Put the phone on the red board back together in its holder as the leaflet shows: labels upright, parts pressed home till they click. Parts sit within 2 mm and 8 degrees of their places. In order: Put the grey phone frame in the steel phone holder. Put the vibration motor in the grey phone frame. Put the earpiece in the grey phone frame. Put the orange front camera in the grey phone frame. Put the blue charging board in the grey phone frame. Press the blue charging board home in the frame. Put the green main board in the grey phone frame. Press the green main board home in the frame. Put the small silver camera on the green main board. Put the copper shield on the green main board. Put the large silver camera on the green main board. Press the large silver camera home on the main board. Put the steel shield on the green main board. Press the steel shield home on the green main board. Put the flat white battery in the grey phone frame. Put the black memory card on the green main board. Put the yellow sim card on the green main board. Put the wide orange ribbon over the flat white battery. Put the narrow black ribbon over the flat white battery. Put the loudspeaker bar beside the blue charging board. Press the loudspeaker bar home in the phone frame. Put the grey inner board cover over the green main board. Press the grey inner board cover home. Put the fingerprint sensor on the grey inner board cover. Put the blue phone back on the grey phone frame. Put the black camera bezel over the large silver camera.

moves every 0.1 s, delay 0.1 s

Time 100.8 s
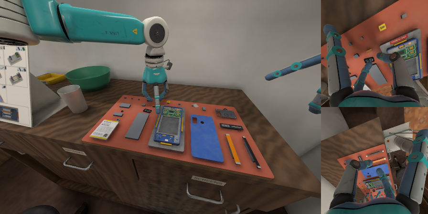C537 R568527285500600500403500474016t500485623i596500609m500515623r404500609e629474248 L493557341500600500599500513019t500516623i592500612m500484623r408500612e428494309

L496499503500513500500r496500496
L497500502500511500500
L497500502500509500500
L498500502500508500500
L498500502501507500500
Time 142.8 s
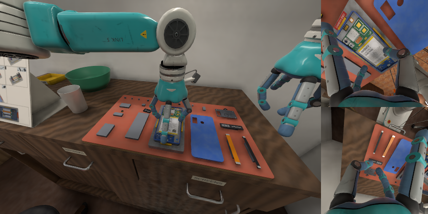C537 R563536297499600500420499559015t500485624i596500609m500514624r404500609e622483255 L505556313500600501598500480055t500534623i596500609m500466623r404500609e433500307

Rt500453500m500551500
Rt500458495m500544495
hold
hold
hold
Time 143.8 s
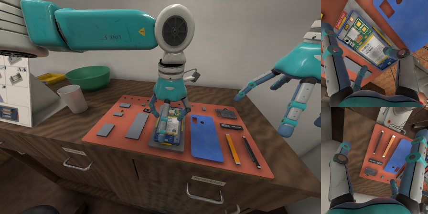C537 R563537297499600500420500559121t500433624i596500609m500567624r404500609e622483255 L503554313500600501597500476055t500534623i596500609m500466623r404500609e432499307

R500504502t500508499m500489499 L467482505500527500500
R499504504t500506500m500489500 L458483506500534499500
R500503505t500505500m500489500 L454483507499538500500
R501503507t500506500m500488500 L452484507499540500500
R501504508t500507500m500488497 L453485507500540500500
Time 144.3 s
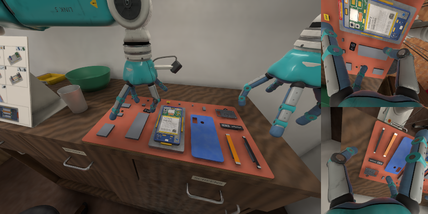C537 R563540299499600500420499559092t500445623i596500609m500550623r404500609e621485256 L483545317500600500568500427055t500534623i596500609m500466623r404500609e414490309

R501504510t500508500m500488494 L452486508500540500500
R501504512t500508500m500488490 L452486508500540500500
R502504514t500508499m500488491 L459487506500535500500
R502504514t500507497m500489494 L466489505500529501500
R502504515t500509493m500489497 L476492504500521501500
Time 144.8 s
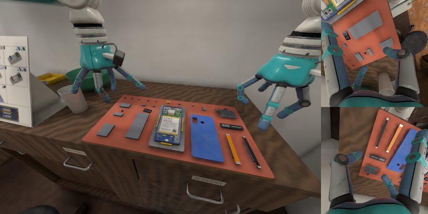C537 R564543305499600500419500559063t500456623i596500609m500532614r404500609e618486258 L461539320501600500511500401055t500534623i596500609m500466623r404500609e391480303

R502504515t500511490m500490499 L485495502500514500500
R502504515t500511491m500487499 L492497501500507500500
R502504514500500499500t500509495m500494500
R502504515t500507498m500494500
R502504515t500506499
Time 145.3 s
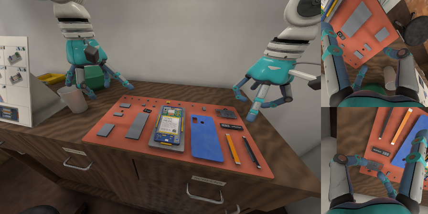C537 R565545314500600500419500559032t500472612i596500609m500517611r404500609e614487262 L453537322500600500488500401055t500534623i596500609m500466623r404500609e385477300

R501504515t500505500
R501504515t500507500
R502504515
R502504514t500505500
R502504514t500505500
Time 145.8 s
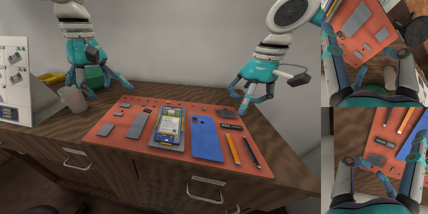C537 R566548323500600500420500559019t500481611i596500609m500514612r404500609e609488266 L453537322500600500488500401055t500534623i596500609m500466623r404500609e385477300

R502504514t500501499m500497498
R501504514t500502497i498500502m500494496r504500504
R502505514t500501500i501500499m500501500r499500500
R502505514500500500500m500502501
R501505513
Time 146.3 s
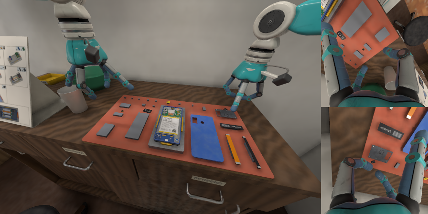C537 R567552332500600500420500559013t500486610i595500610m500512610r405500609e603489269 L453537322500600500488500401055t500534623i596500609m500466623r404500609e385477300

R501505511
R501505508
R501504506
R500504505
R500504504
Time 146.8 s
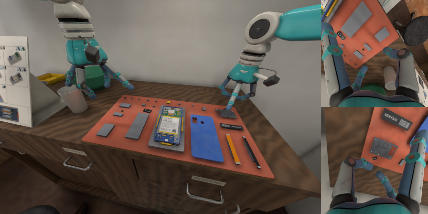C537 R568555337500600500420500559014t500486611i595500610m500513611r405500610e597490272 L453537322500600500488500401055t500534623i596500609m500466623r404500609e385477300

R500504502
R500504501
R500503500
R500502499
R500502499
